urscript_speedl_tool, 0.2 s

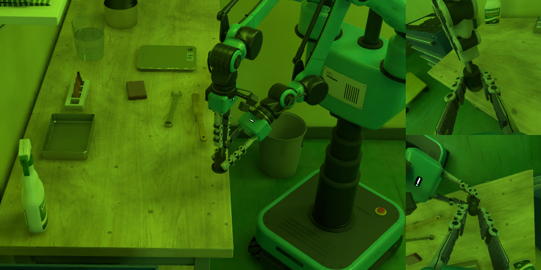R 77 1100 1423, 0 100 1, -48 1 -88, 24. L 84 1183 1429, -68 50 -54, -63 -1 78, 30. Camera 1275, 1 61 79, 100 -2 0

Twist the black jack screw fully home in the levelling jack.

speedl(in_tool([0.001, 0.000, 0.001, -0.01, -0.01, 2.07]), a=5) # right
rq_move(211) # right
speedl(in_tool([0.000, 0.000, 0.000, 0.00, 0.00, 0.00]), a=5) # left
rq_move(210) # left
